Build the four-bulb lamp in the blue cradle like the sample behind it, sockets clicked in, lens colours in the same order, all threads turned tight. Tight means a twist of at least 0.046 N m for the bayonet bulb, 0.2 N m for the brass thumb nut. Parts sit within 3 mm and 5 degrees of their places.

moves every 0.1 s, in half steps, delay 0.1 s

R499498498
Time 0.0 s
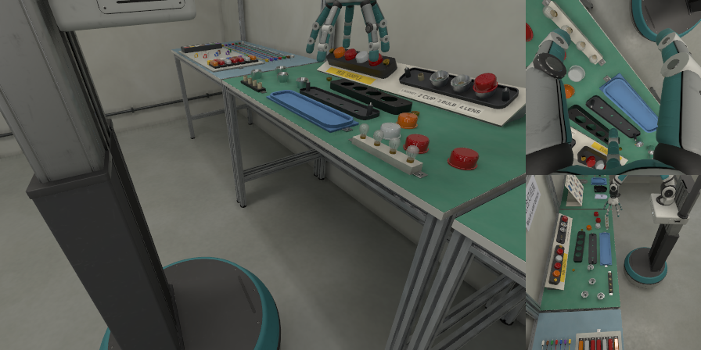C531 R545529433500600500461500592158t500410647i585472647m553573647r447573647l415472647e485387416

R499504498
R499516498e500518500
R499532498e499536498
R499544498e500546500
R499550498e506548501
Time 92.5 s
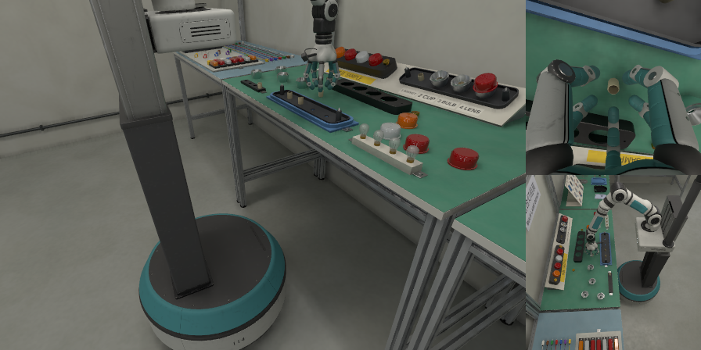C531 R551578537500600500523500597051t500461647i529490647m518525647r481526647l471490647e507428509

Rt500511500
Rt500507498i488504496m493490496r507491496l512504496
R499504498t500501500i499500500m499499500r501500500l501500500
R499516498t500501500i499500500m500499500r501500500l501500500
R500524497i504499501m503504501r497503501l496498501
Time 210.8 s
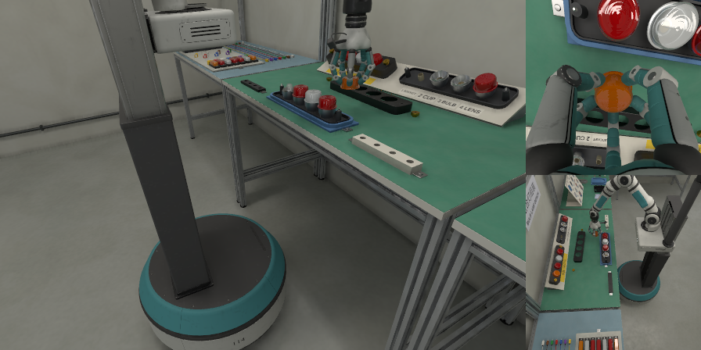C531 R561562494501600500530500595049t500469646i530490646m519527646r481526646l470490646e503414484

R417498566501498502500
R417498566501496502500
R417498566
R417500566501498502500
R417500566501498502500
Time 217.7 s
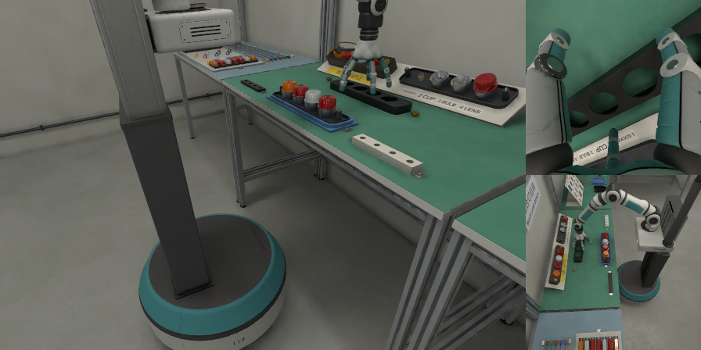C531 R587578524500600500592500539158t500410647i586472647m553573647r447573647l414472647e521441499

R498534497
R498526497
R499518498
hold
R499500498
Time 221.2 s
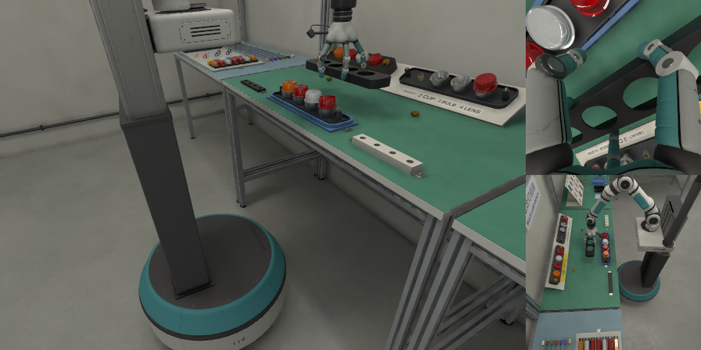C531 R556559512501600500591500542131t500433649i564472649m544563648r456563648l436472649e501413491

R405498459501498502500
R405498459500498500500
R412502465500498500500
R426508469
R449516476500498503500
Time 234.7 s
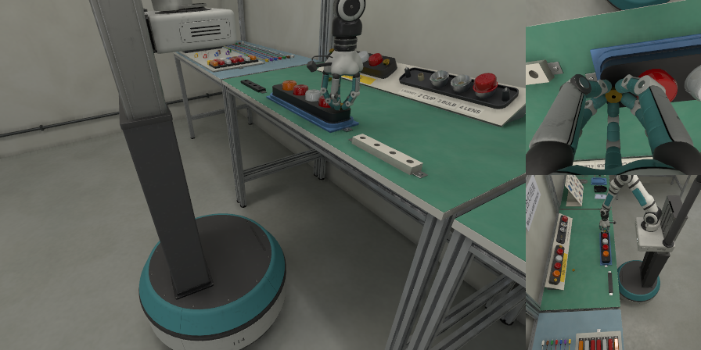C531 R552572465500600500566500575020t500482646i517494646m512514646r490514646l484494646e509417467

R499502498500542500500t500510494i487505492m489490492r509488492l513504492
Rl514504492
Ri487505493
hold
Rt500506497i493503496m494494496r505493496l508502496
R500500500t500501500i499500500m499499500r501499500l501500500
R499494498500494500500t500499500i501500500m500501500r500501500l499500500
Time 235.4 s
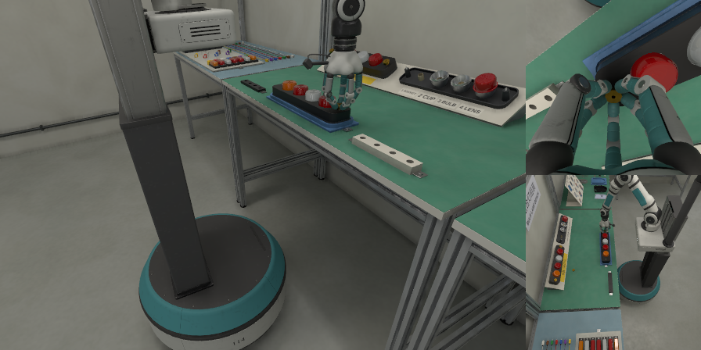C531 R552572465500600500584500554020t500482646i517494646m511514646r490514646l483495646e509417467

R499486498500478500500m500501500r500501500
R499482498500454500500t500500499i500500499m500501499r500501499l499500499
R499486498500426500500t500499499i500500499
R497496500500410500500t500499500m501501500r498502500l498499500
R497498500500406500500t500499501i502500501m501502501
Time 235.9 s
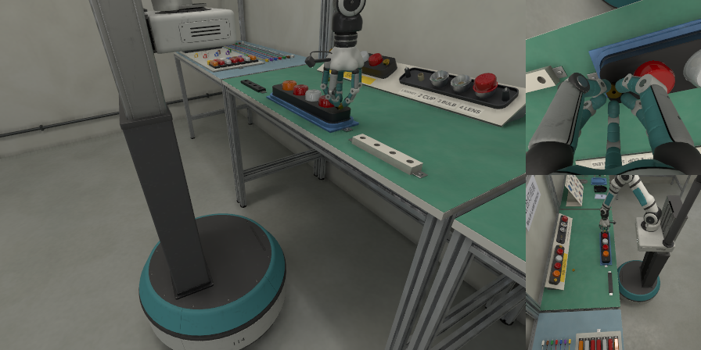C531 R552570465500600500553500585023t500480645i518494645m512515646r489516646l482494646e507416467

R499498498500404500500t500499501l498499501
R499498498500404500500
R497500500500404500500t500499500i501499500m500501500
R497500500500404500500
R500498500500402500500
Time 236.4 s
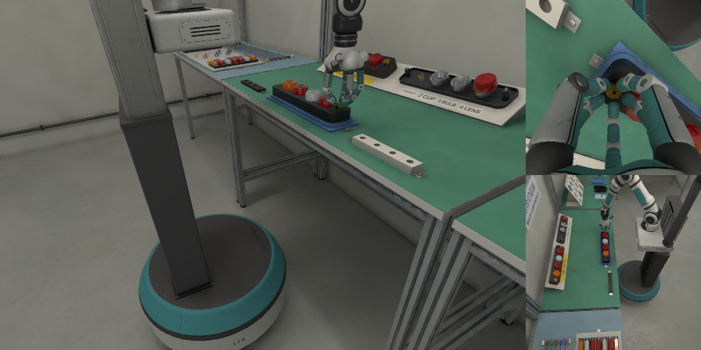C531 R552570465500600500474500596026t500479646i520494646m513517647r488517646l480493647e507416467

R500498500500402500500
R497498500500404500500
R497498500500404500500
R499498498500422500500
R499500498500462500500
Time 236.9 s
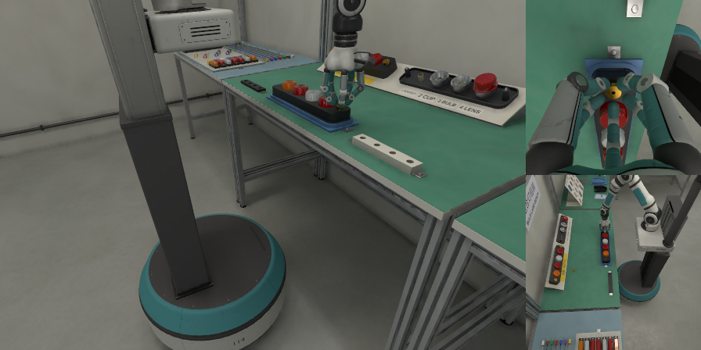C531 R552570465500600500405500530027t500478646i520493646m513517647r488517646l480493647e507416467

R499500498500490500500
hold
hold
R497504500500518500500t500502500i498501500m498498500r502498500l503501500
R496510501500538500500t500504500i496502500m497496500r503496500l505502500
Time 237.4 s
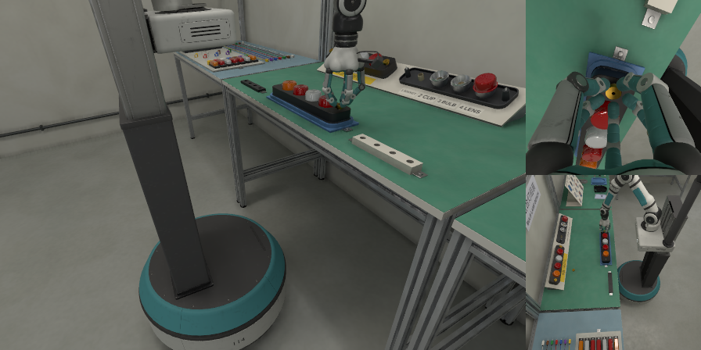C531 R552570465500600500402500520027t500478646i520493646m513517647r488517646l480493647e507416467

R497508500500566500500t500504500m497496500l505502500
R499502498500590500500i496501500m497496500r501498500l501500500
R499502498500602500500t500502499i497501499m497497498r501496498l505501498
R499502498499604498500t500507497i491503495m493491494r505490494l512503494
R499502498499604498500t500511494i485505491m490486490r510485490l518505490
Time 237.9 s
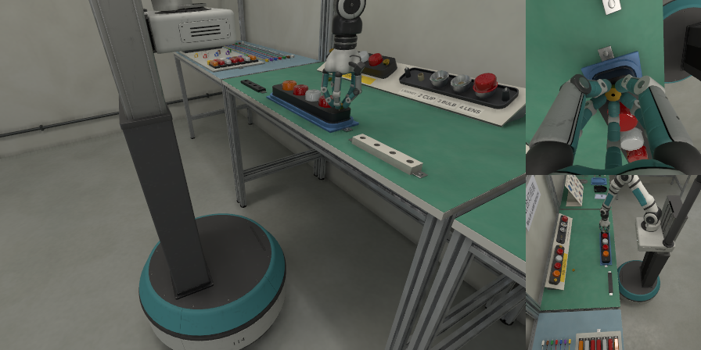C531 R552571465500600500436500577021t500481647i517494647m511515648r490515647l482495647e508417467

R499502498500604500500t500512493i484506490m489485489r510484489l519505489
R499502498500604500500m488486489
R497502500500604500500t500507496i490504494m491491493r505491494l512502493
R497502500500604500500t500503498i495502497m494496496r502496498l507500496
R496504498500604500500m494496497r502498499
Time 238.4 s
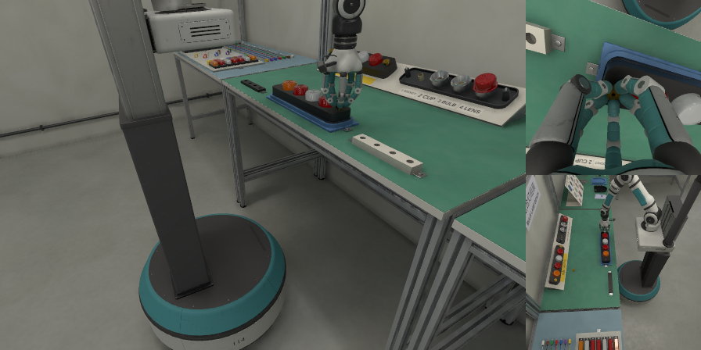C531 R552571465500600500529500596016t500483645i516495645m511513646r492512644l485495646e508417467

R496504498500604500500
R496502498500606500500
R497504500500606500500
R497504500500604500500l507501497
R497502500501604502500i495502498
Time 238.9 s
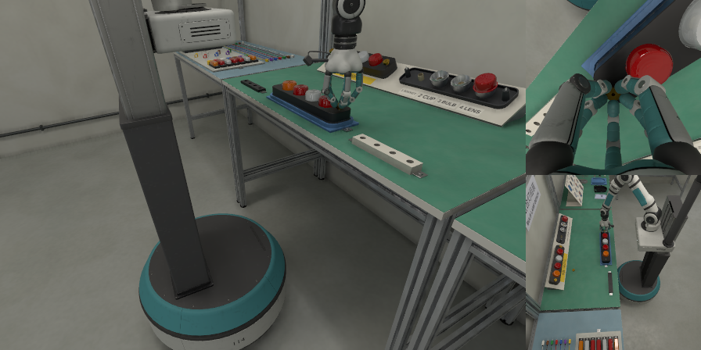C531 R552571465500600499596500528018t500482645i516495645m510513646r491513645l484495646e508417467

R497504500501604502500
R497504500500604500500
R497504500500604500500
R497504500500604500500
R497504500500604500500
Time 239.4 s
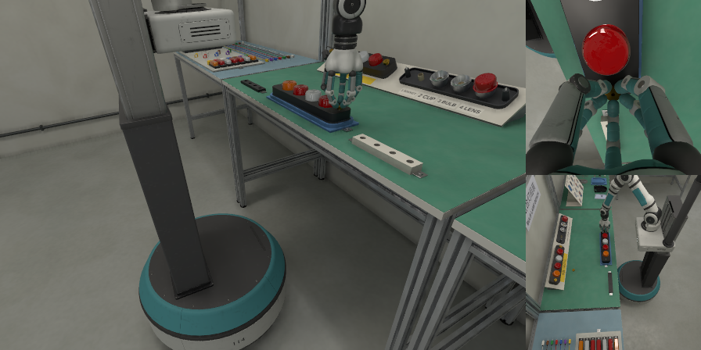C531 R552571465500600500576500435018t500482645i516495646m510513646r491513645l483495646e508417467

R497504500500604500500
R497504500500604500500t500504499i495501497r504498499l508501496
R497504500500604500500
R497504500502604499500
R497504500500604500500
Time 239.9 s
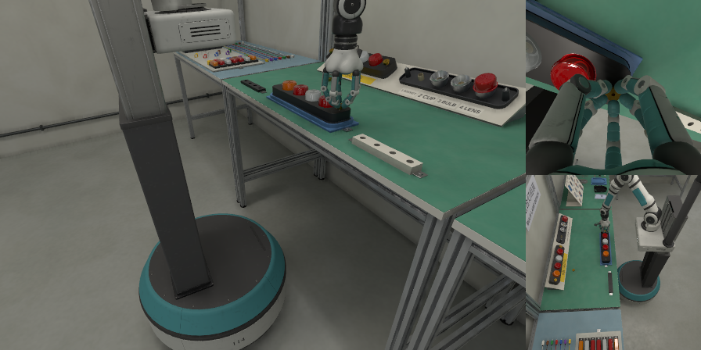C531 R552571465499600500478500402018t500482646i516494645m510514646r491513645l484495646e508417467

R499504498500604500500
R500504500500604500500
R500504500500604500500
R499504498499604498500t500504498m493496496l508500497
R499504498499576498500
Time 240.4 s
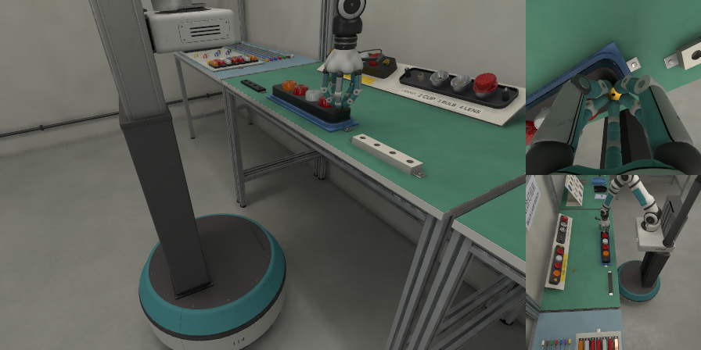C531 R552571465500600500406500465018t500483646i516494645m510514646r491513645l484495646e508417467

R499504498500534500500
R499504498
hold
Ri496502498
Rt500502499i498501499m497498498r501499499l504500498
R499500498t500499500i500499500m501500500r500500501l499500500
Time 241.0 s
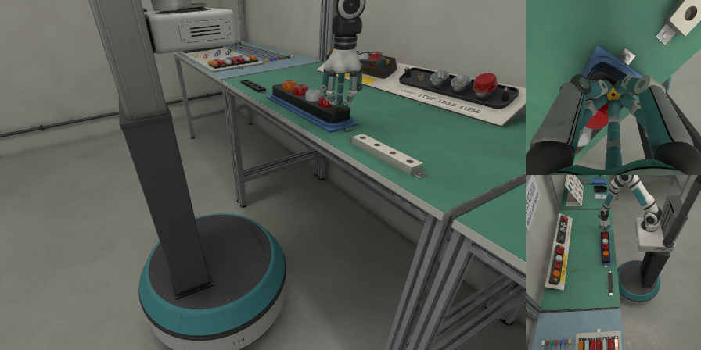C531 R552571465500600500401500489018t500483646i516495645m510514646r491513645l484495646e508417467

R499496498500490500500r500501500
R499492498500474500500t500499500i501500500m500501500r500501500
R499492498500446500500t500499500i501500500m500501500r499501500l499499500
R497494500500418500500t500498500i502500500m501502500r499502500l498499500
R497498500500402500500t500498500i502499500m502502500r498502500l497499500
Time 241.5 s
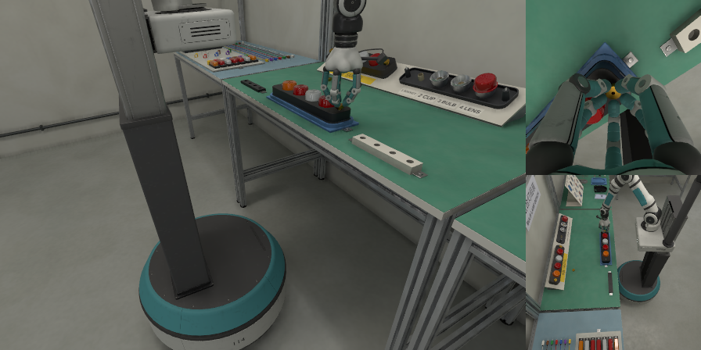C531 R552570465499600500413499451021t500480646i517494645m511515646r490515646l482494646e507416467

R499498498502398499500i502500501r498502500
R499498498502398499500i502500501
R499498498500396500500t500499501i502500501m501501501r498501501
R497500500500396500500r499501501
R497500500500398500500l499500500
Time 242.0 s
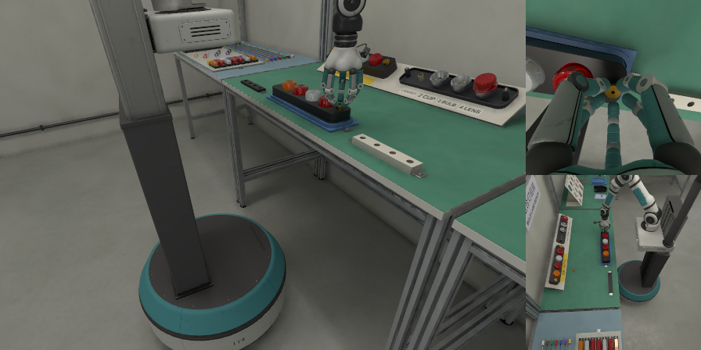C531 R552570465500600500483500401026t500479647i520494646m513517647r488517646l480494646e507416467

R499498498500398500500
R500498500500396500500
R499500498500396500500
R497500500500398500500
R497498500500398500500
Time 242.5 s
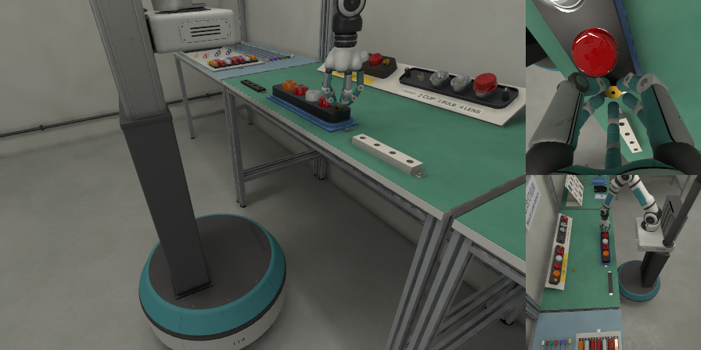C531 R552570465500600500579500439027t500478647i520494646m513518647r488517647l479494646e507416467

R499498498500396500500
R499498498500396500500
R500498500500398500500
R498498501500398500500
R497500500500396500500
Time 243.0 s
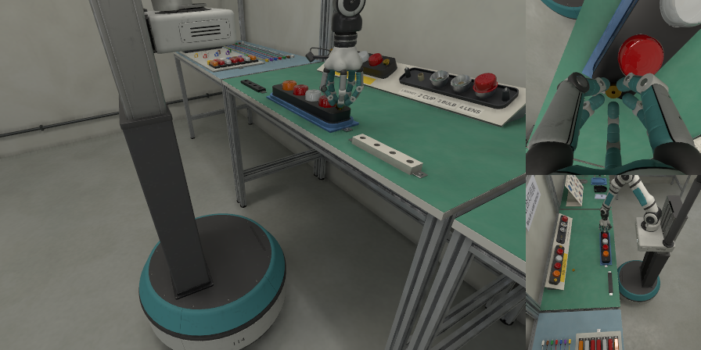C531 R552570465500600500597500522027t500478647i520494646m513518647r488517647l479494646e507416467

R499500498500396500500
R499498498500398500500
R499498498500398500500
R497498500500396500500
R497500500500396500500
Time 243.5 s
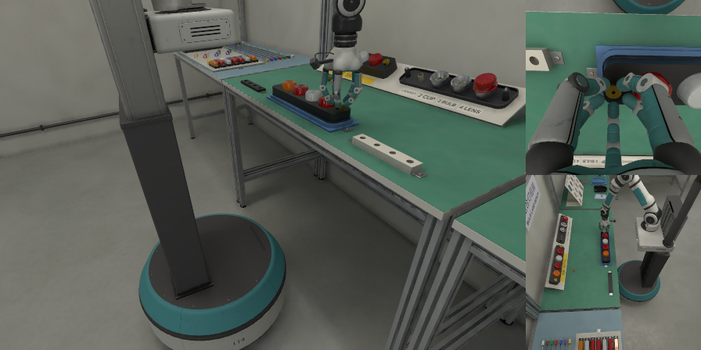C531 R552570465500600500535500594027t500478647i520494646m513518647r488517647l479494646e507416467

R499500498500398500500
R499498498500398500500
R497498500500396500500
R497498500500396500500
R500498500500398500500
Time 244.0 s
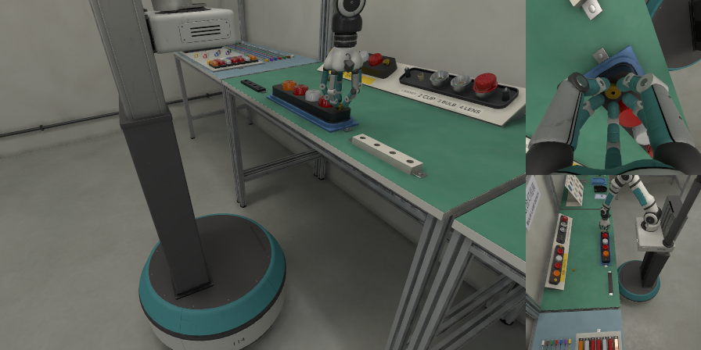C531 R552570465500600500433500574027t500478647i520494646m513518647r488517647l479494646e507416467

R500498500500398500500
R497500500500410500500
R497500500500450500500
R499498498502484499500
hold
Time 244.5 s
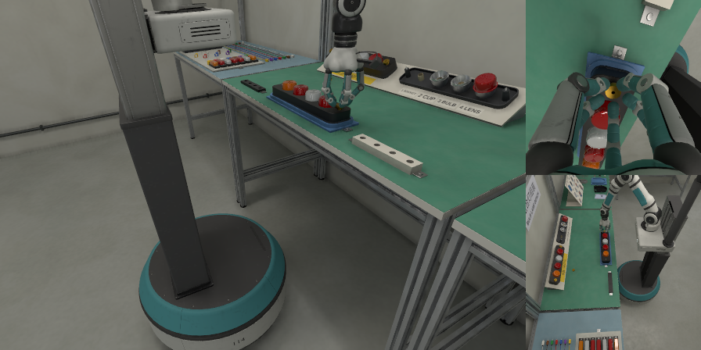C531 R552570465500600500402500522027t500478647i520494646m513518647r488517647l479494646e507416467

hold
R499506498500518500500t500503499i498500500m498497499r501498500l502500500
R499512498500538500500t500506499i496501500m496495499r503496500l505501500
R499510498500566500500m497496500r503496500
R499502498500590500500t500500501i496502500m497497500r499500500l505502500
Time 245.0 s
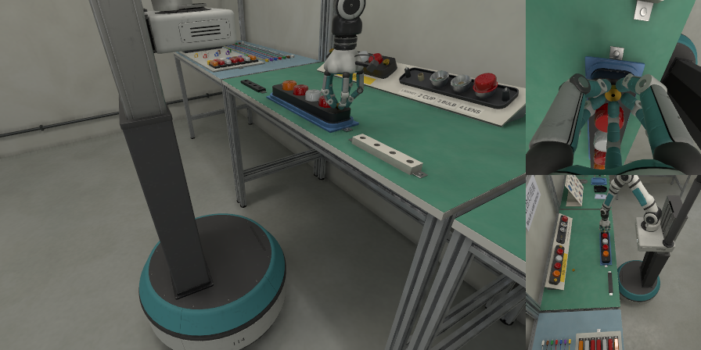C531 R552571465500600501412500548021t500482647i518494647m511515647r490516647l482494647e508417467

R497502500500602500500t500503498i496502498m496496497r502494497l505501497
R499502498498604501500t500508495i490504494m492490493r506488493l512503493
R500502500498604501500t500513492i484505489m488486488r511483488l518505488
R500502500499604498500i485505490m488487489r511484489
R499502498499606498500t500511495i487505492m488488491r510486491l516504491
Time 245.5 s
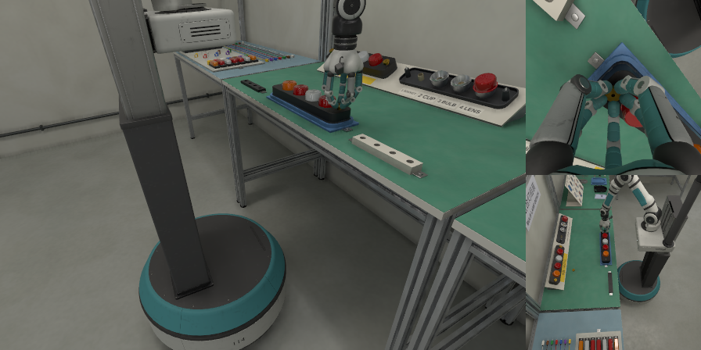C531 R552572465500600500481500598017t500483645i515495645m511512645r491514645l484495646e509417467

R499504498500606500500t500505498i494503497m492495496r505491495l508501496
R499508498501604502500t500500501i497502498m496497498r502496498l504501498
R499508498500604500500i495502498m495496497r503495497l505501497
R499508498500604500500t500501500i494502497m495495497r504494497l507502497
R499508498500604500500t500502499i493503496m494494496r505493496l508502496
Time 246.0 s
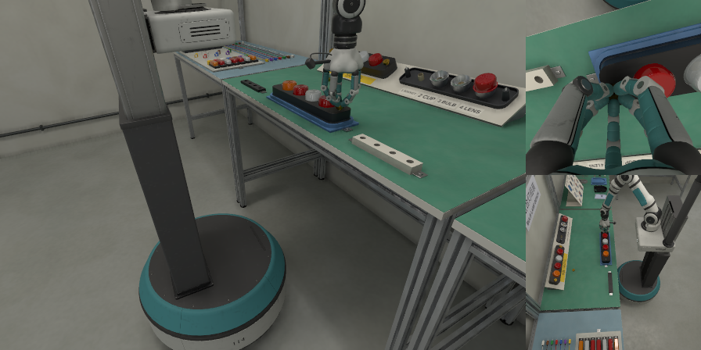C531 R552571465500600500578500562012t500487644i514495644m510511645r492512645l486496644e508417467

R499508498500604500500t500503498i492503495m493493495r505492495l509502495
R499508498500604500500t500504498i491504495m492492494r506491494l510503495
R499508498502604499500t500505497i489504493m492491493r507490493l511503493
R497508500502604499500t500506497i488505493m491491493l512504493
R497508500500606500500t500507496i487505492m490490492r508489492l513504492
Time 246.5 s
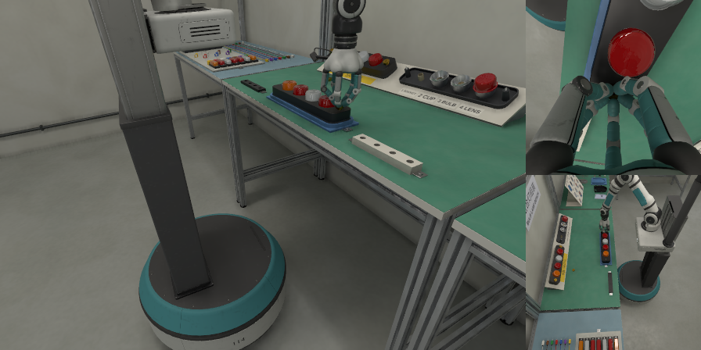C531 R552571465500600500595500469011t500487644i514495644m510511645r492511645l486496644e508417467

R497508500500606500500
R497508500500604500500
R499508498500604500500
R499508498500604500500
R497508500500604500500
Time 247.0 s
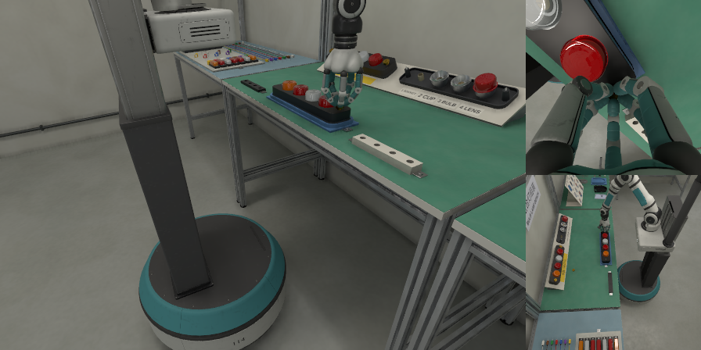C531 R552571465500600500526500403011t500487644i514495644m510511645r492511645l486496644e508417467

R497508500500604500500
R499508498500604500500
R499508498500604500500
R499508498500606500500
R499508498500606500500
